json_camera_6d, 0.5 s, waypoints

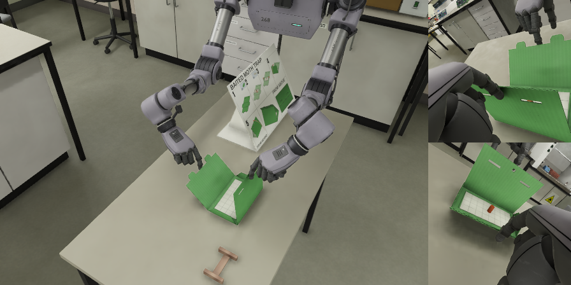R -86 68 1209, 12 79 60, 68 38 -63, 54, tips 16 -1 125, 25 93 126, 5 43 75, -11 40 66, -27 37 60. L 161 103 1072, -7 72 70, 97 -11 21, 54, tips 15 0 124, 25 -93 126, 5 -43 74, -11 -40 66, -27 -37 60. Base. Camera 921, 1 -75 -67
{"right": {"position": [-0.086, 0.068, 1.209], "rotation": [0.721, -0.486, 0.494, 0.683, 0.376, -0.627], "gripper": 0.054, "thumb": [0.016, -0.001, 0.125], "index": [0.025, 0.093, 0.126], "middle": [0.005, 0.043, 0.075], "ring": [-0.011, 0.040, 0.066], "little": [-0.027, 0.037, 0.060]}, "left": {"position": [0.161, 0.103, 1.072], "rotation": [-0.228, -0.690, 0.687, 0.971, -0.112, 0.210], "gripper": 0.054, "thumb": [0.015, 0.000, 0.124], "index": [0.025, -0.093, 0.126], "middle": [0.005, -0.043, 0.074], "ring": [-0.011, -0.040, 0.066], "little": [-0.027, -0.037, 0.060]}, "base": [0.000, 0.000, 0.000]}

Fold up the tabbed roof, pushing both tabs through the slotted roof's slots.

{"right": {"position": [-0.086, 0.069, 1.209], "rotation": [0.721, -0.486, 0.494, 0.683, 0.376, -0.627], "gripper": 0.055, "thumb": [0.016, -0.001, 0.125], "index": [0.025, 0.094, 0.126], "middle": [0.005, 0.043, 0.075], "ring": [-0.011, 0.040, 0.067], "little": [-0.027, 0.037, 0.060]}, "left": {"position": [0.164, 0.116, 1.086], "rotation": [-0.221, -0.730, 0.647, 0.965, -0.069, 0.252], "gripper": 0.054, "thumb": [0.015, 0.001, 0.124], "index": [0.025, -0.093, 0.126], "middle": [0.005, -0.043, 0.074], "ring": [-0.011, -0.040, 0.067], "little": [-0.027, -0.038, 0.060]}, "base": [0.000, 0.000, 0.000]}
